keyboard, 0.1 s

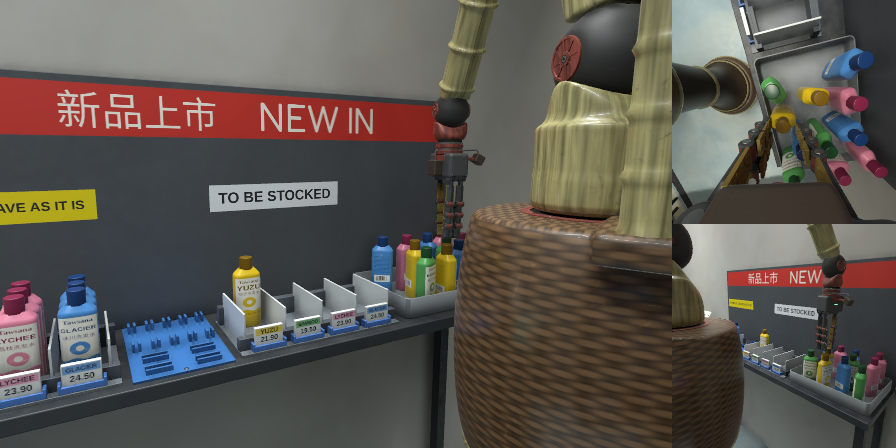R 266 180 1071, -1 100 -1, -32 0 95, 38. Base. Camera 368, 0 16 99, 100 0 0

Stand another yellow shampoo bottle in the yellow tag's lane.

> d1 f3 w1 q1
